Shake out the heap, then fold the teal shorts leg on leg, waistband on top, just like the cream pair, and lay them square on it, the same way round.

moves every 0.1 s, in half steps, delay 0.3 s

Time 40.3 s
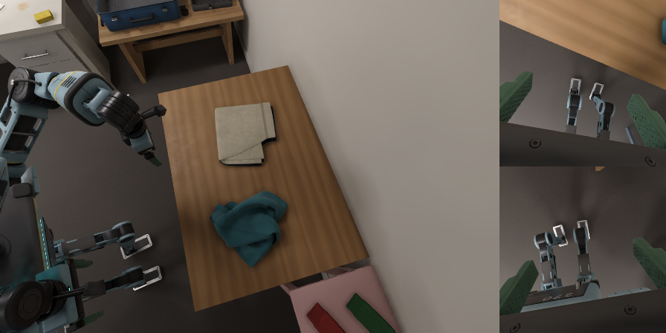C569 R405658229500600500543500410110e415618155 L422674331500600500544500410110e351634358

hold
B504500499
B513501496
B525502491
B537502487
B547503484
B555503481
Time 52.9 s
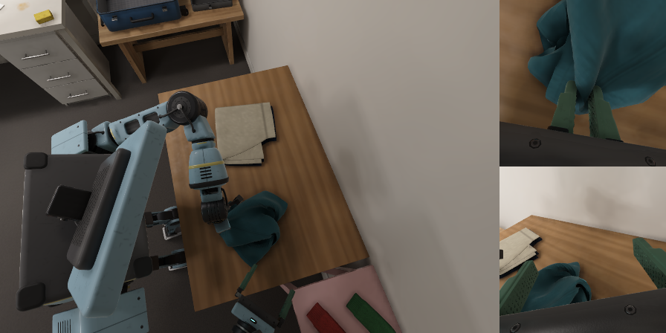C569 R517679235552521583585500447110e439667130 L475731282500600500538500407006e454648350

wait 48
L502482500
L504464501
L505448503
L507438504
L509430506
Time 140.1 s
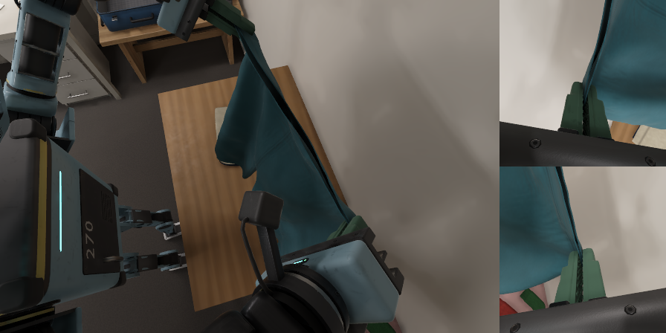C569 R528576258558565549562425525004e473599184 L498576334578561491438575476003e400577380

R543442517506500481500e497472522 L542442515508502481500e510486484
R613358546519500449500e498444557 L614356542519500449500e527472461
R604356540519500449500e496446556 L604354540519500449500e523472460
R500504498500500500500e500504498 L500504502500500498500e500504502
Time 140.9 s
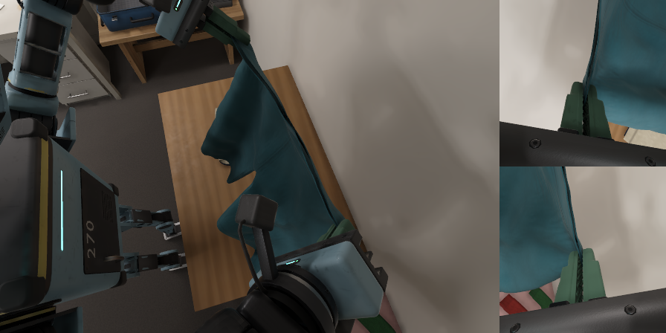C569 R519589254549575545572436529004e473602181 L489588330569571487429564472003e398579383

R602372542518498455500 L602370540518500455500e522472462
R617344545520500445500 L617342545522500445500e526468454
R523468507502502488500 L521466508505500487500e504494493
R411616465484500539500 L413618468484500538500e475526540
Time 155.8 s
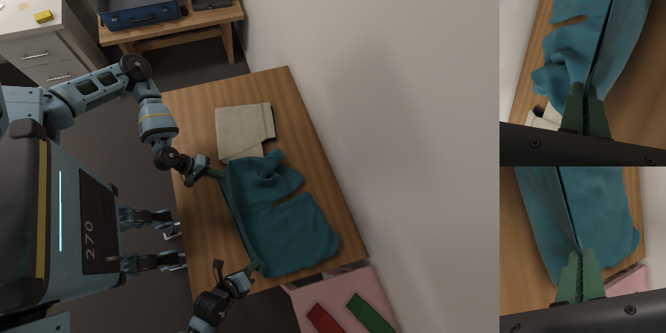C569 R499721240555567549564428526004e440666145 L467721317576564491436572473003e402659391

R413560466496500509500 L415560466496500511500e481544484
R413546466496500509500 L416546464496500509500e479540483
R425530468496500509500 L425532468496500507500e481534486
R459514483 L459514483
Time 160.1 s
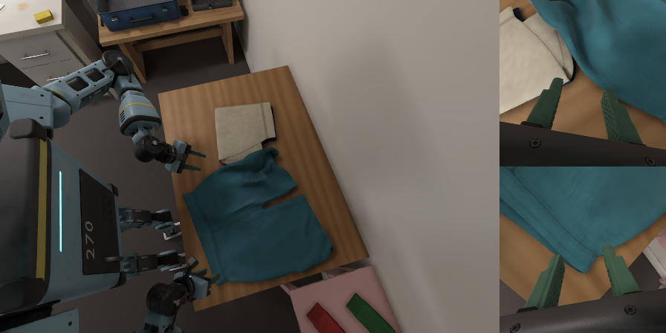C569 R466721239541589519589466471045e434680153 L457714340564576511468539414045e385656399

R468500573501530515500 L561488541485468503500
R468502575501530516505 L560492535485470505504
R468504577501530516500 L561494533485470503500
R467504581503528515500e491528604 L563492531485470503500e540496484
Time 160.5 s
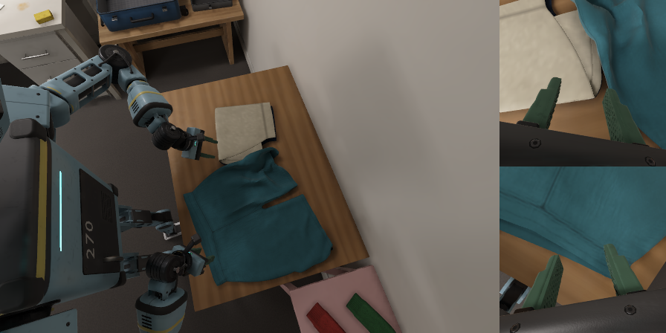C569 R460720254534593513584476452049e435695176 L468712350559579516487528405049e388655399

R464504586503528515500e497516602 L561492529485470503500
R461506588501530515503e515498595 L562492527485470503504
R458508593501530515500e522488592 L562496527485470505500
R458508595503528515500e505490593 L564494528485470505500
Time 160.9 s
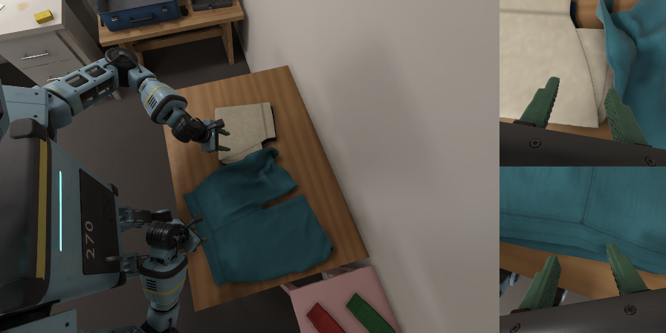C569 R452721273524597507572488432054e434701199 L484710358552583520512516402053e397654396

R458510593503526515500e481496590 L558498524485470503500
R459508589503524513503e468496585 L553496521487474501503
R464508576504522511500 L545496518489478502500
R471508559502516509500 L536500514491482502500
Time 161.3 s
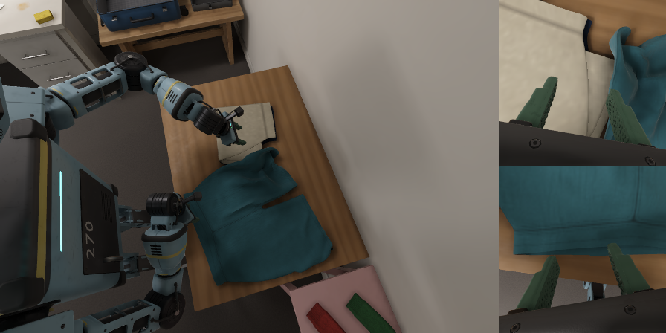C569 R443723294514599504557495418057e435699220 L497709364544587521534505406057e406654390

R485504534501508504500 L519500508496490501500
R496500511
L500500500
hold
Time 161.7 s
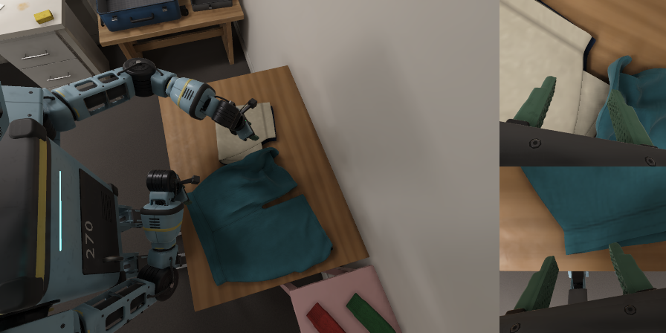C569 R437725306508600504547500412060e429698233 L505709367541589521546500411060e412654385

hold
R500500500
R500504500500502500500 L501500494499500504500
R500514502500504502500 L503500484496502511500
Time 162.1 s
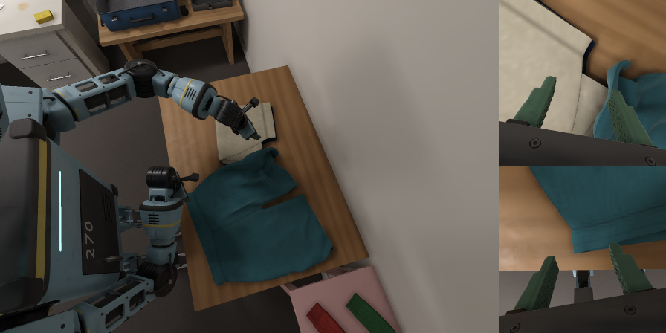C569 R437725307508600504547500412060e429698233 L505709367541589521546500411060e412654385

R502522502500506502495 L507500475490504518500
R501528504500508502500 L508500469489506524500
R501530504500508502493e500502500 L509500465488506526500
R501530504499508504500e513496499 L509500465488506526500
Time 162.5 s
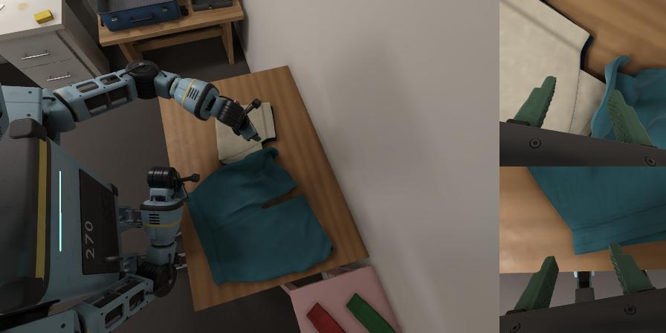C569 R437728307507600504544500410055e428698232 L506709363532594516544500410060e416654382

R501530504500508502500e513494499 L509498467489504524500
R501524504500508502500e504498501 L506496471490504520500
R500516502 L502500480493504515500
L500502492
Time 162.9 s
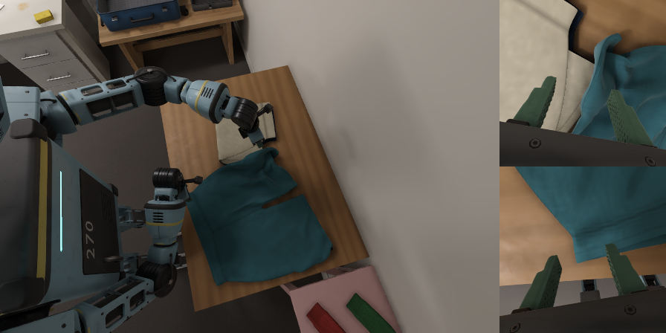C569 R437734309505600503538500408052e429698232 L508709356516598508541500409060e425651373

R500500502500500500497
R500500500500500500497
hold
hold
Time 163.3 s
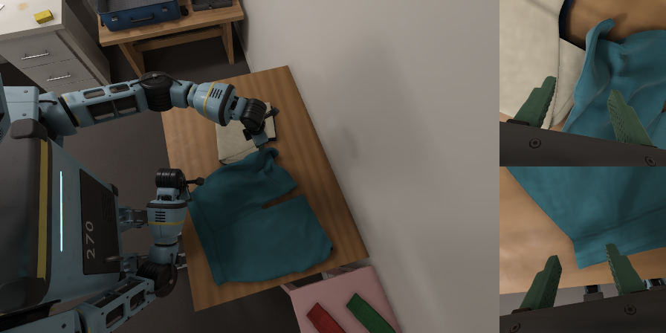C569 R437736309505600502536500407049e429698232 L508708354510599504539500408060e428650369

hold
L510506502501502494495
R500500498498502500500 L522512503505504487489
R501502496 L530520504508504481500
R501504496500502500500 L534528503509506477492
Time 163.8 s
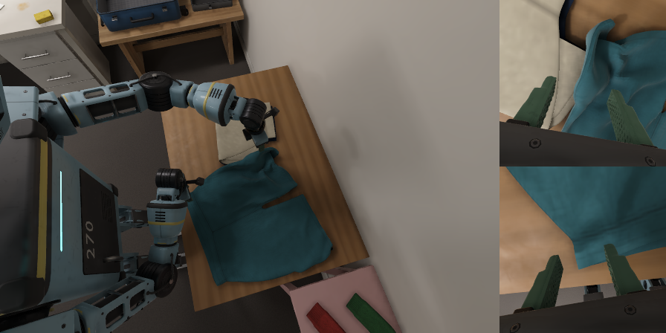C569 R437736309505600502537501407049e429698232 L509708354510599504539500408060e428651369

R501506494500502500500 L536536505509506475500
R501506496500502500500 L538542506510508473493
R500508498500502500500 L533550509510508473500
R500510498500504500500 L531554510509506475500
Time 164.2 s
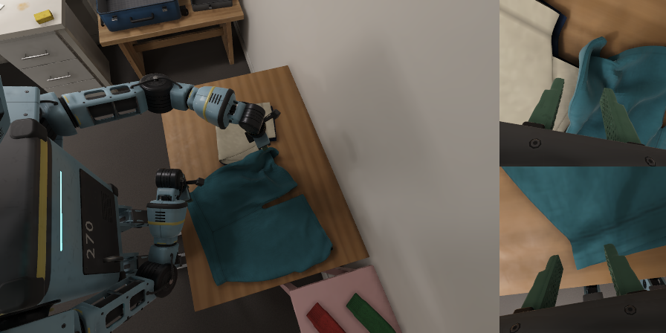C569 R437737308505600502535500406049e429699231 L515714355525596509535500407041e427654368

R500512498 L525558509505504485500
R500514500 L517560506
R500514500 L511558504
R500512500 L507550504500500500497
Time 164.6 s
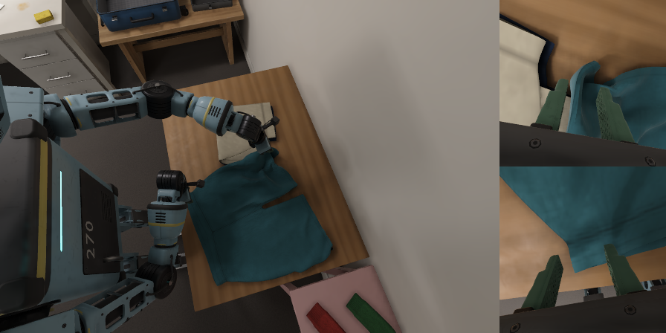C569 R438739307505600502533500406049e428699231 L523726357543589514530500405034e426661365

L505528503
hold
L500504500
L500502500500500500469
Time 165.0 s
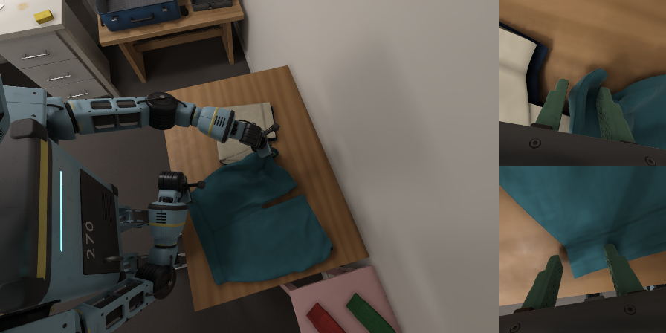C569 R438741307505600501533500406049e428699231 L525736358543589514530500405031e428664358

hold
hold
hold
R500500500
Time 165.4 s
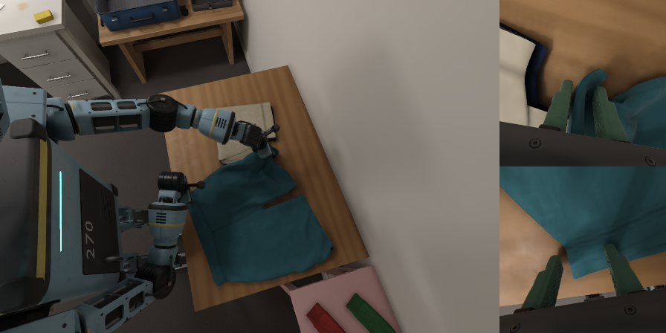C569 R438741307505600502533500406049e428699231 L525736358543589514530501405011e428664358

hold
hold
R500502500
R500504500
R500506500
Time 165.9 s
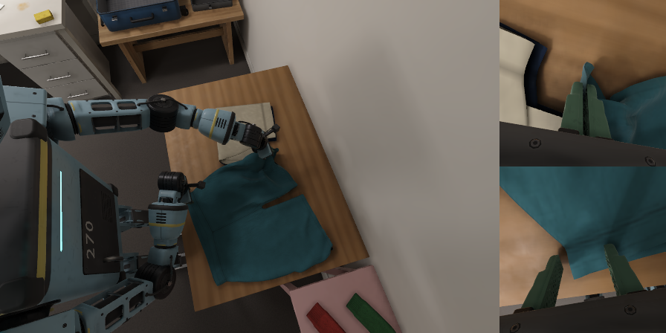C569 R438741307505600502533500406049e428699231 L525736358543589514530500405003e428664358

R500506500
R500504500500500500484
hold
hold
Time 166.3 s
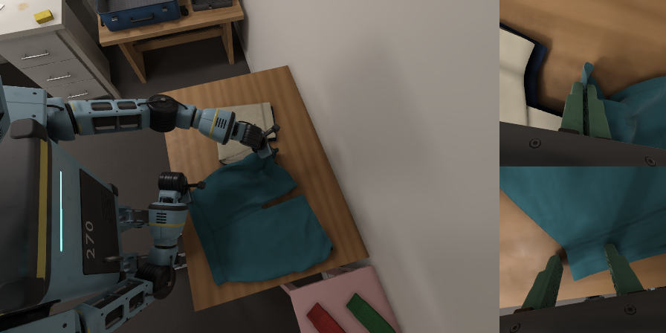C569 R438742307505600502533500406049e427700230 L525736358543589514530500405003e428664358

R500502500
hold
R500504500
hold
R500504500
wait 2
R500504500500500500490
R500506500500500500490
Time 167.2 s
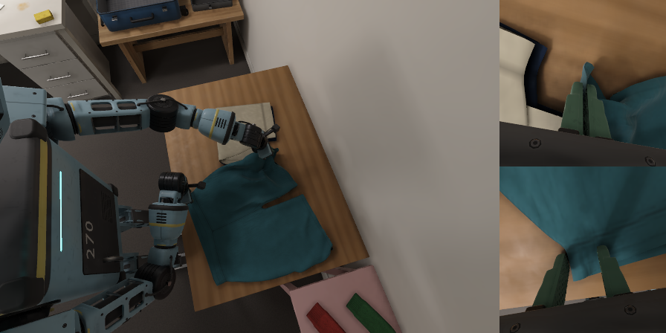C569 R438743307505600501533500406034e427699230 L525736358543589514530500405003e428664358

R500504500500500500490 L500500500
R500504502500500500492
hold
hold
R498504500502500500492
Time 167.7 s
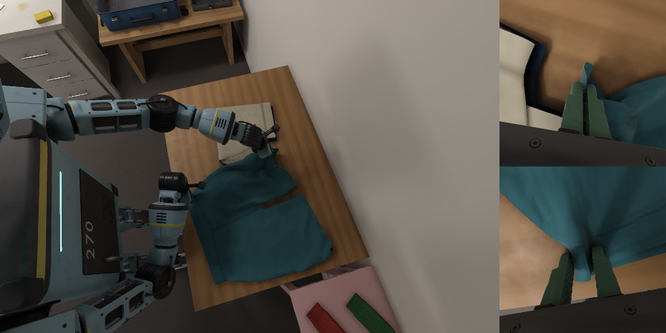C569 R438742307505600501533499406018e427699231 L525736358543589514530500405003e428664358

R498504500502500500492
R500504500500500500495
R500504500500500500495
R498506500500500500495
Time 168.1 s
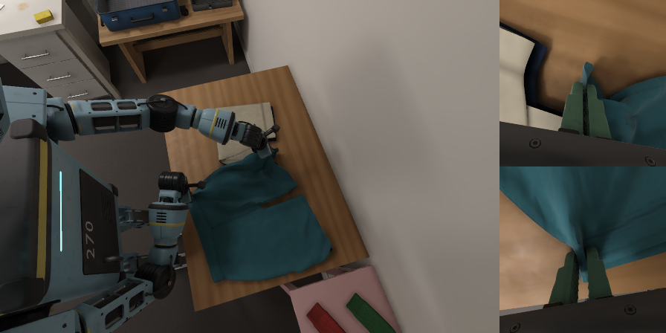C569 R438742307505600501533500406011e427700231 L525737358543589514530500405003e428664358

R498506500500500500495
R498504500500500500495
hold
hold
hold
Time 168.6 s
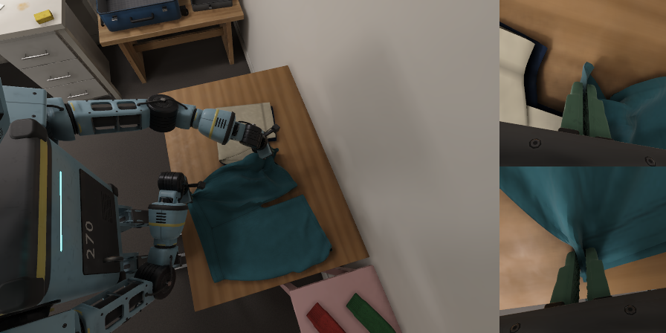C569 R438742307506600501533499406009e427699231 L525736358543589514530500405003e428664358

hold
R501492496498498502500 L500482498496500497500e496488518
R502476492494498501500 L503462496493498494500
R504462489492500498500 L503446496493500494500
R505456487491498496500 L502442492491500494500
R508450483489498496500e522486511 L504436489489500492500
R508450481488498498500e556468506 L505434485489500492500
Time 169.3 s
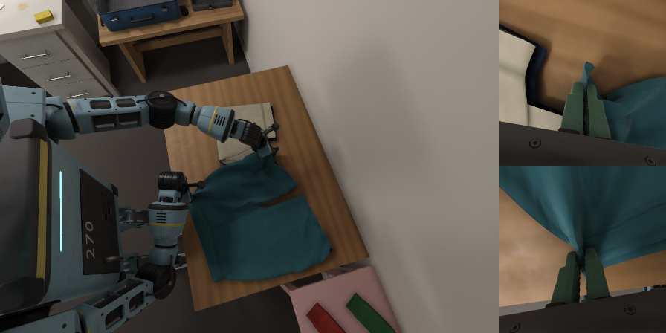C569 R438739306506600499534497406009e428699231 L525731357545588512531497405003e427662363

R508454479490498498500e584452497 L508436481491500492500
R511456476492500498500e586446491 L511436478493500492500
R512460472494500499500e572452488 L512442472495498493500
R512462472e559456484 L516440464498498491500
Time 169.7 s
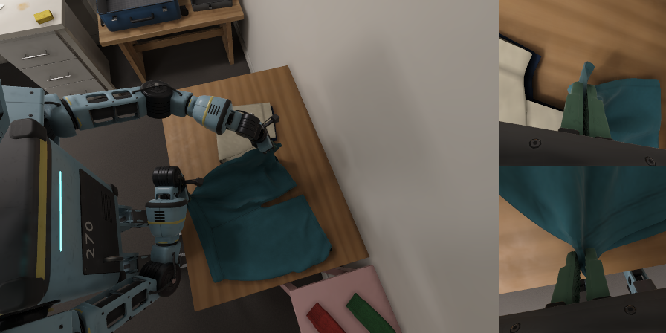C569 R439728303509599491535489407009e440692232 L526717355550586505530488405003e424658370

R510466469498498500500e551462480 L517444457500500492500
R513466468e545462479 L520446451500500492500
R515470466498500500500e540468476 L521454447499498494500
R517470467498500498500e536468475 L524452444499498494500
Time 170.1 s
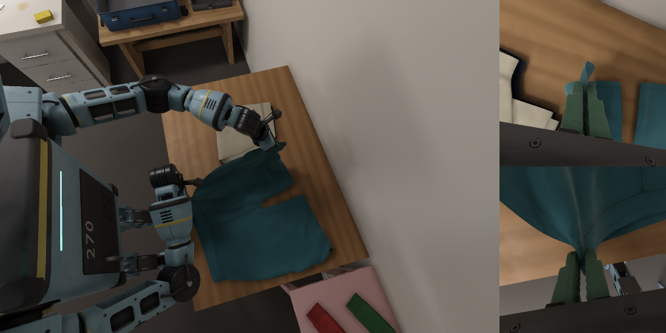C569 R442719296511599488536485408009e453682229 L530702346556583504530484406003e426654370

R516476464500498498500e533470468 L523462448503500495500
R516478464504498501500e535468458 L521466447507500495500
R516482462507500504500e535466450 L522470445509500496500
R516484462509500504500e532466443 L522472445511500496500
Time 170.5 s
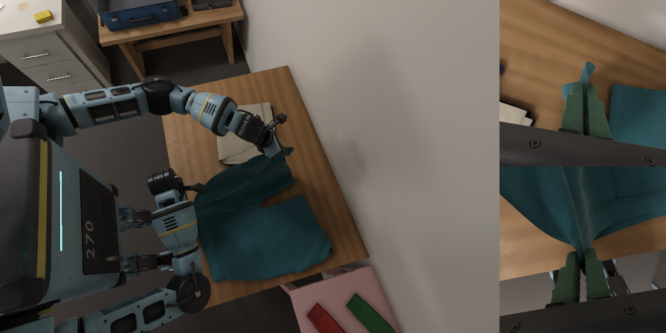C569 R445713289512598487536484408009e462675223 L534694336559580504530483406003e432650364

R516484461512498502500e529464439 L524472444513498497500
R517486459511498504500e528462434 L522476441513498497500
R517490459509500504500e524462435 L520482441513500497500
R516490462509500504500e517464440 L520484445511500496500
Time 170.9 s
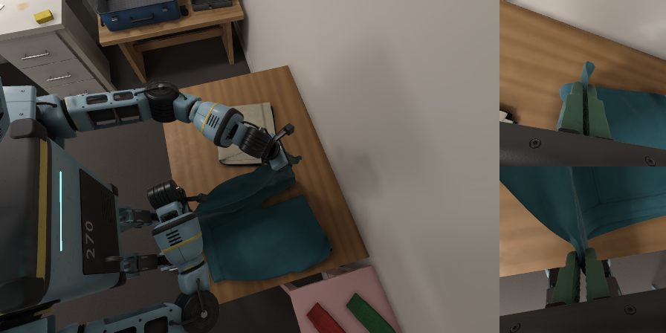C569 R449709281511599493537490408009e469668211 L539687324562578510530489405003e438646353

R515492468508498502500e509474447 L518488453509500498500
R512496474506498501500 L514494462508500500500
L508498479
R501500496
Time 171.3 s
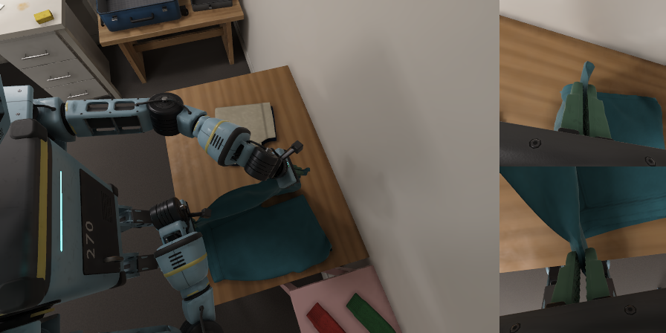C569 R452707271508600502538498408009e473660198 L544682311564575518530498405003e442642339

L500500502
hold
hold
hold
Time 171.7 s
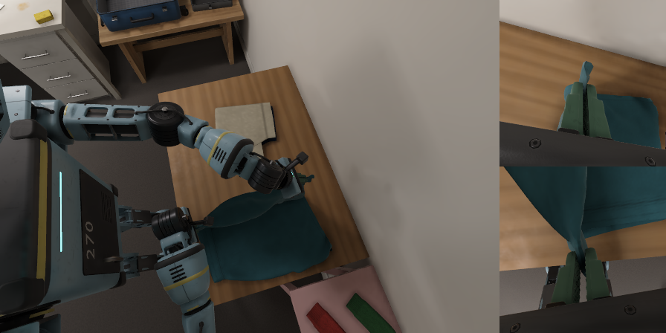C569 R453707269508600503539500408009e472660195 L546682308564574520530500405003e443642335

hold
hold
hold
hold
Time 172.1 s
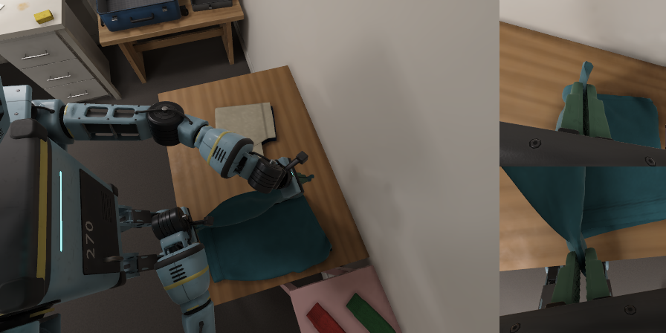C569 R453707269508600503539500408009e472660195 L545682308564574520530499405003e443642335

hold
hold
hold
hold
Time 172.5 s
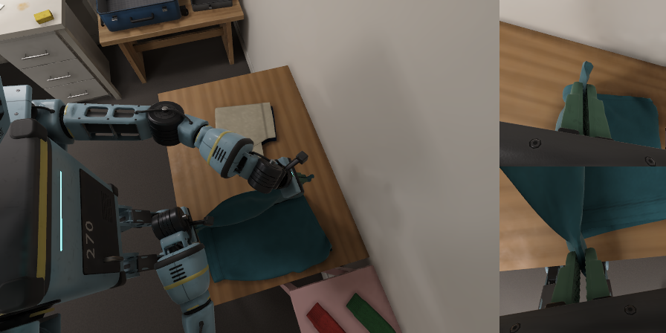C569 R453707269508600503539500408009e472660195 L545682308564574520530499405003e443642335

hold
hold
hold
hold
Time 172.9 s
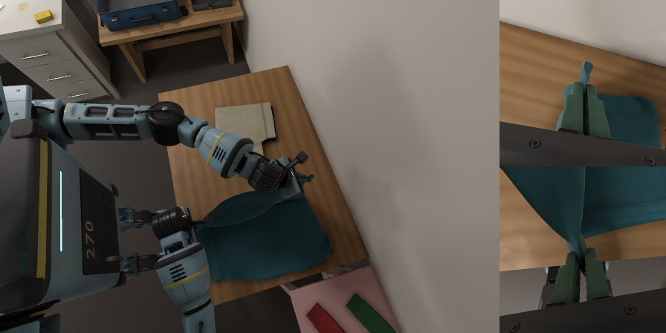C569 R453707269508600503539500408009e472660195 L545682308564574520530499405003e443642335

hold
hold
hold
hold
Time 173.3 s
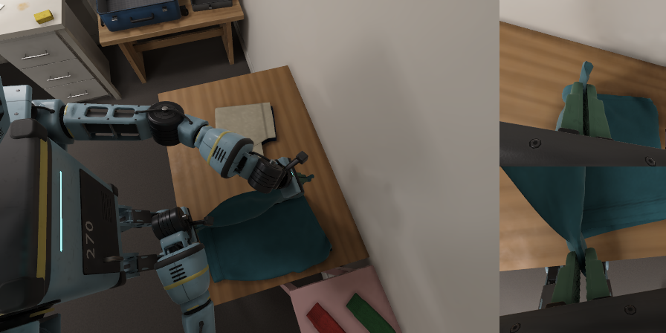C569 R453707269508600503539500408009e472660195 L545682308564574520530499405003e443642335

hold
hold
hold
hold
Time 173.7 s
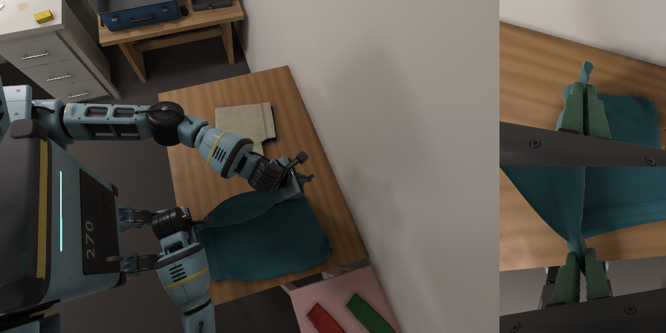C569 R453707269508600503539500408009e472660195 L545682308564574520530499405003e443642335

hold
hold
hold
hold
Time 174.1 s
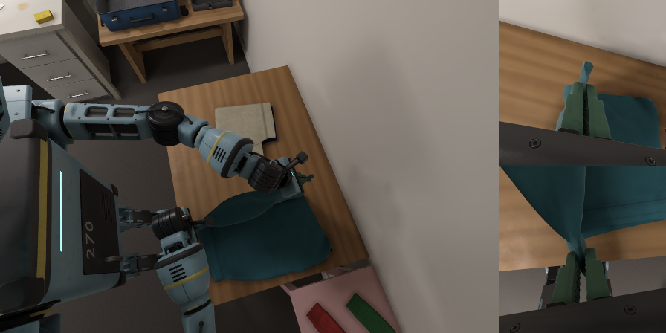C569 R453707269508600503539500408009e472660195 L545682308564574520530499405003e443642335

hold
hold
hold
hold
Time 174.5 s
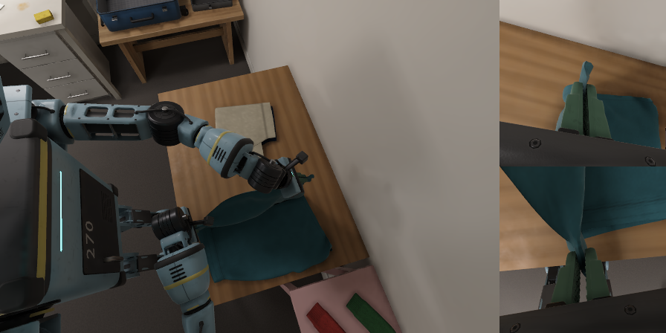C569 R453707269508600503539500408009e472660195 L545682308564574520530499405003e443642335

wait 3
R500500502 L499500504
R499500506 L497498505 B500498499
R496500507 L496500509 B501497499
R494500507502500500500 L496500509500498500500 B501496498
R494500511 L495500513 B501495498
R493498515500498500500 L490500516 B502494497
R492498517 L490498520 B502493497
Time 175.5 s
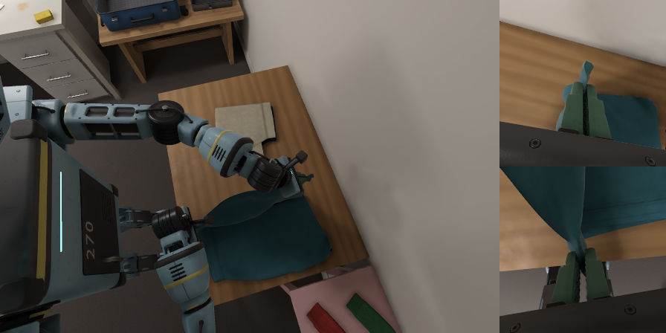C569 R453707269508600503538500408009e473660195 L545682309564574520530499405003e443642336

R492500517 L491500523500498500500 B502493497
R490500518500498500500 L489500524 B502492496
R490500520 L486500526 B502491496
R490500520 L488500526500498500500 B503490496
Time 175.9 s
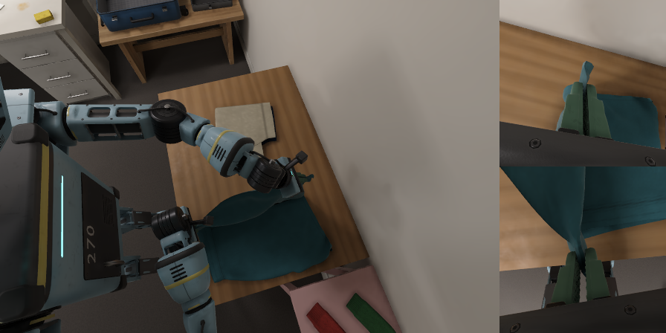C569 R453707270508600503538500408009e474661196 L545682309564574520530499405003e445643338

R490500520502498500500 L488500528 B503490496
R489500522 L488498528500498500500e491496533 B503490495
R487500524500498500500 L486498530 B503490495
R487500524 L486498530500498500500 B503490495
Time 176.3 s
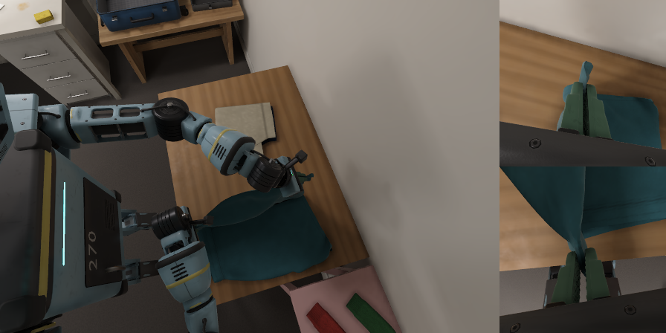C569 R453707270508600503539500408009e475662196 L545682309564574520530499405003e446644340

R489500524500498500500 L486502530 B502490495
R489500522 L486500528500498500500 B502490496
R487498522500498500500 L486498528 B503491496
R487498522 L488498526500498500500 B503491496
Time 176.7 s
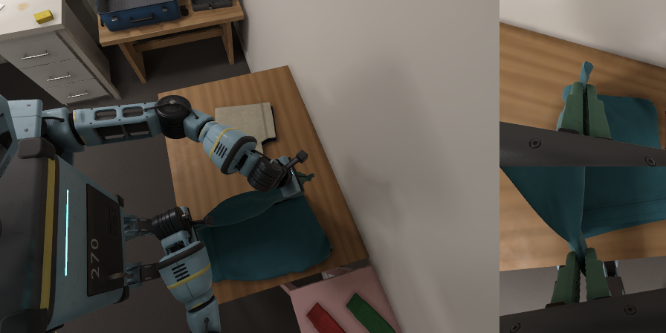C569 R453707270508600503538500408009e476663196 L545682309564574520530499405003e447644342

R492500521500498500500 L488500526 B502491496
R492500517 L489500524502498500500 B502492496
R491500514 L490500520 B502493496
R491500514500498500500 L492500519500498500500 B502493497
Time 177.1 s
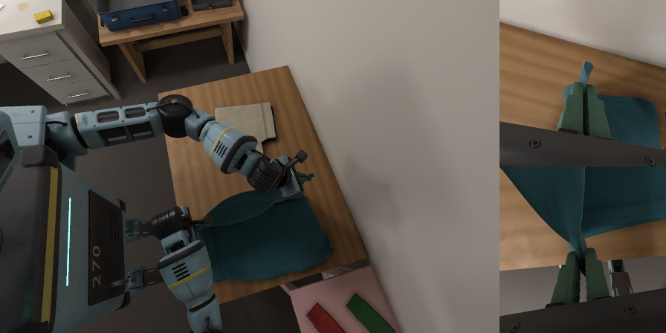C569 R453707270507600503538500408009e476663197 L545682309564574519530499405003e448645343

R493500515e501494515 L492500517 B502494498
R494500511 L493500513 B501495498
R496500509 L496500511 B501497498
R497500505 L494500507 B501498499
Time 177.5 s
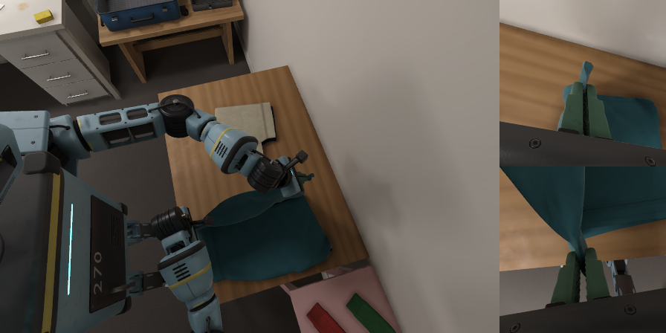C569 R453707270507600503539500408009e477663197 L545682309564574520530500405003e449646344

R499498504
R500500502 B500499500
hold
L500498500
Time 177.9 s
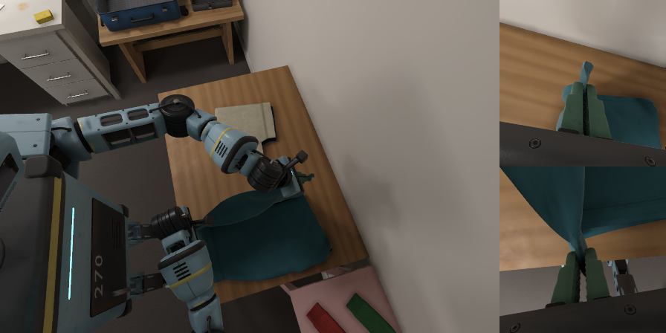C569 R453707270507600503538500408009e477663197 L545682309564574520530500405003e449646344

hold
hold
hold
hold
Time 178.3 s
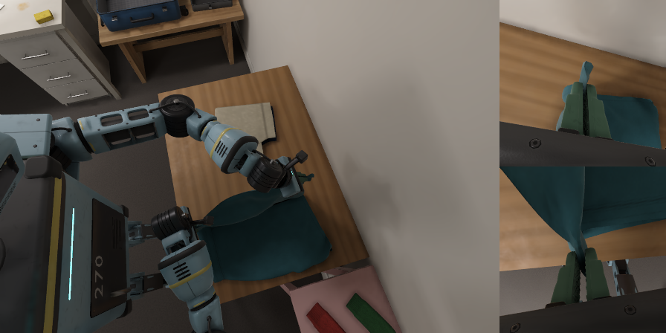C569 R453707270507600503538500408009e477663197 L545682309564574520530500405003e449646344

hold
hold
hold
hold
hold
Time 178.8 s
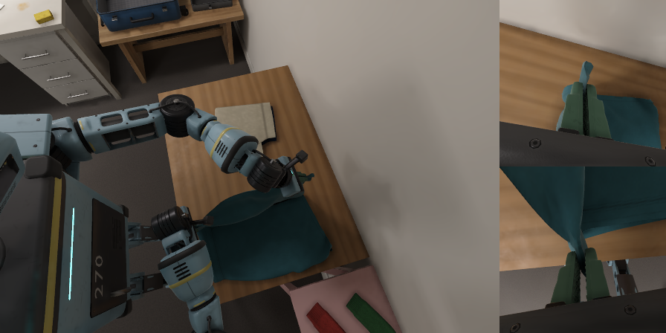C569 R453707270507600503538500408009e477663197 L545682309564574520530500405003e449646344

hold
hold
hold
hold
hold
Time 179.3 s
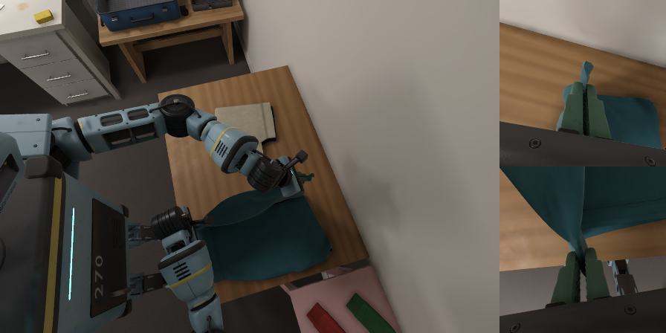C569 R453707270507600503538500408009e477663197 L545682309564574520530500405003e449646344

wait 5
R504500489504500501500 L506500483
R509500477507500504500 L513502466502500500500
R513502468511500504500 L519504449
R516502462511500504500 L520508441504500499500
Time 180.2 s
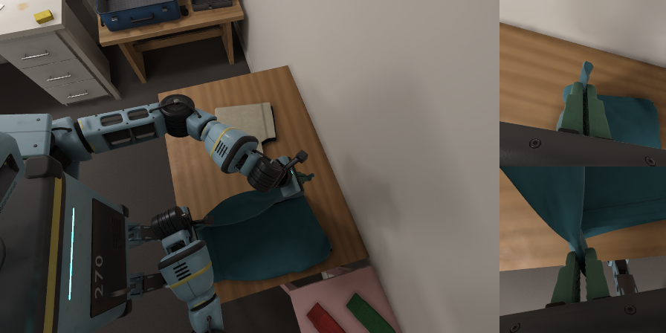C569 R453707269507600504538501408009e478663195 L546682308564574520530499405003e449646343

R516504461513500505500 L521512437505500497500
R516506461515500505500 L521516437505500497500
R516512461515500505500 L521522439505500497500
R514518464513500505500 L520524443505500497500
